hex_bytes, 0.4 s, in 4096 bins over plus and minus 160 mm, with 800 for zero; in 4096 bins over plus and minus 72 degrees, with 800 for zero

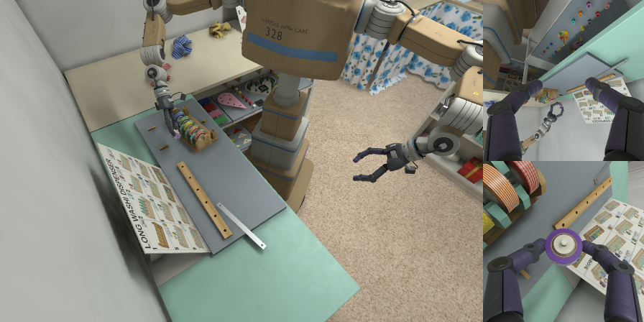R -266 746 714, 28 68 -68, -1 -70 -71, 42, tips 0 -29 146, 0 29 146. L 378 668 480, -62 77 17, -27 0 -96, 57, tips 0 37 146, 0 -36 146. Base. Camera 1675, 0 80 61, 100 0 0

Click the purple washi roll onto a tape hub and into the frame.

8006A45F8830824493C958008008008008008008008008008008008008B7800800800800800800800800800
